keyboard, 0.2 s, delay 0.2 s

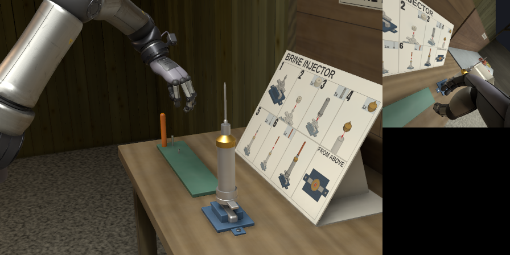R -33 351 1140, 11 99 9, 64 0 -77, 27, tips 13 20 104, 20 60 105, 6 60 105, -8 34 55. Base. Camera 541, -1 34 94, 100 4 0

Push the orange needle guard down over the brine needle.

> a15 f11 w46 k2 q13 j1 thumb 0 -3 0
